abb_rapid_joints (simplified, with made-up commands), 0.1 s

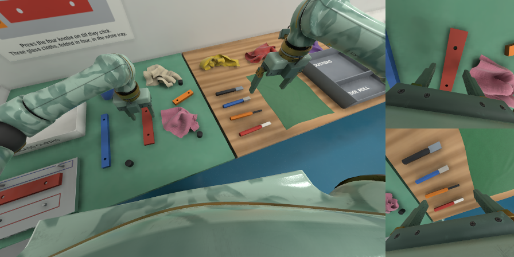R joints 80 66 -64 112 128 -124 87, 457 -340 942, 0 0 -100, 0 -100 0, 110. L joints 75 33 -74 103 111 -119 108, 479 137 848, -1 0 -100, 3 -100 0, 66. Torso joints 268. Base. Head -10 62. Camera 159 -11 1283, 46 -8 -88, -17 -99 0
T_ROB_R: MoveAbsJ [79.9,65.9,-64.1,112.1,127.9,-123.8,87.0], v10, fine, tool0;
T_ROB_R: g_MoveTo 110.0;
T_ROB_L: MoveAbsJ [75.4,33.1,-74.1,103.3,110.5,-118.8,108.4], v10, fine, tool0;
T_ROB_L: g_MoveTo 65.6;
Set_torso [267.9];
Set_base [0.0,0.0,0.0];
Set_head [-9.9,62.0];

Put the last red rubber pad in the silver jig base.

T_ROB_R: MoveAbsJ [79.9,65.9,-64.1,112.1,127.9,-123.8,86.9], v10, fine, tool0;
T_ROB_L: MoveAbsJ [74.7,33.4,-73.7,103.7,109.4,-118.0,108.1], v30, fine, tool0;
Set_base [0.1,-0.2,0.0];
